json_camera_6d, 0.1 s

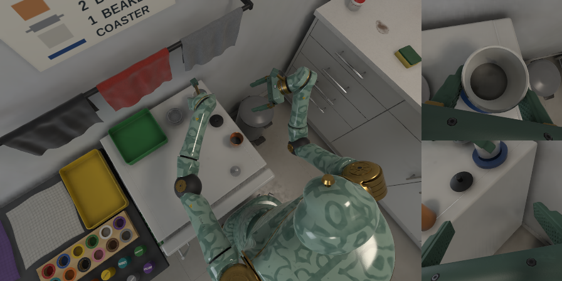R 186 -186 952, -76 20 61, 1 -95 32, 110. L -45 -186 993, -9 -29 95, 99 -16 5, 65. Base. Camera 1795, 0 -31 -95
{"right": {"position": [0.186, -0.186, 0.952], "rotation": [-0.645, -0.245, -0.723, 0.008, -0.949, 0.315], "gripper": 0.110}, "left": {"position": [-0.045, -0.186, 0.993], "rotation": [-0.141, -0.944, -0.298, 0.986, -0.162, 0.048], "gripper": 0.065}, "base": [0.000, 0.000, 0.000]}

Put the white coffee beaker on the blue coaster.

{"right": {"position": [0.186, -0.186, 0.952], "rotation": [-0.645, -0.245, -0.723, 0.008, -0.949, 0.315], "gripper": 0.110}, "left": {"position": [-0.044, -0.185, 0.996], "rotation": [-0.141, -0.944, -0.298, 0.986, -0.162, 0.048], "gripper": 0.062}, "base": [0.000, 0.000, 0.000]}
